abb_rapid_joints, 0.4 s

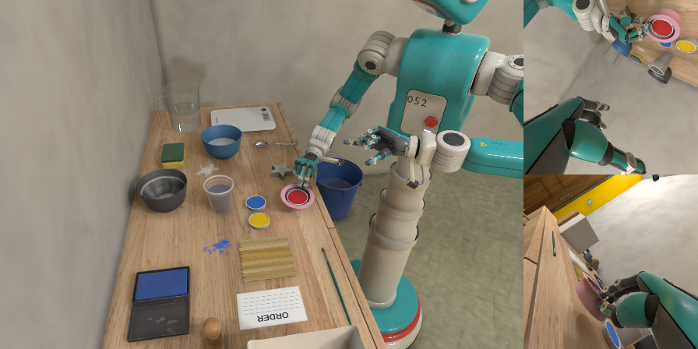R joints -22 26 1 119 12 -12 12, 326 -182 55, 65 11 -76, 75 12 65, 0, tips 10 27 81, 16 36 83, 3 36 82, -6 26 39, -14 26 35. L joints 77 44 -85 115 -5 -1 -9, 377 -43 241, 84 -54 -4, 54 84 0, 47, tips 10 8 81, 10 -69 82, 4 -28 50, -7 -27 44, -14 -25 40. Torso joints 346. Camera 944 151 618, -64 -48 -60, -60 80 -1
T_ROB_R: MoveAbsJ [-21.6,25.8,0.7,119.0,11.9,-12.3,11.7], vmax, fine, tool0;
T_ROB_R: g_MoveTo 0.0;
T_ROB_R: Set_thumb [9.5,27.2,81.3];
T_ROB_R: Set_index [16.1,35.6,82.7];
T_ROB_R: Set_middle [3.4,36.3,81.8];
T_ROB_R: Set_ring [-6.3,26.4,38.9];
T_ROB_R: Set_little [-13.5,25.6,35.1];
T_ROB_L: MoveAbsJ [77.2,43.5,-85.2,114.5,-4.7,-0.9,-8.7], vmax, fine, tool0;
T_ROB_L: g_MoveTo 46.6;
T_ROB_L: Set_thumb [10.0,7.6,81.2];
T_ROB_L: Set_index [9.8,-69.4,81.7];
T_ROB_L: Set_middle [3.7,-28.5,49.6];
T_ROB_L: Set_ring [-6.8,-26.6,43.9];
T_ROB_L: Set_little [-14.4,-25.4,39.6];
Set_torso [346.2];

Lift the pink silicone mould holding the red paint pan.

T_ROB_R: MoveAbsJ [-20.7,32.5,-0.2,121.8,13.6,-14.0,11.8], vmax, fine, tool0;
T_ROB_R: Set_thumb [14.9,55.9,61.4];
T_ROB_R: Set_index [11.1,18.4,72.9];
T_ROB_R: Set_middle [3.3,21.8,72.4];
T_ROB_R: Set_ring [-6.3,26.5,38.2];
T_ROB_R: Set_little [-13.2,25.5,35.1];
T_ROB_L: MoveAbsJ [77.2,43.5,-85.2,114.5,-4.7,-0.8,-8.7], vmax, fine, tool0;
T_ROB_L: Set_thumb [9.9,7.6,81.3];
T_ROB_L: Set_index [9.7,-69.5,82.0];
T_ROB_L: Set_middle [3.7,-28.2,49.8];
T_ROB_L: Set_ring [-6.9,-26.7,44.2];
T_ROB_L: Set_little [-13.8,-25.4,40.4];
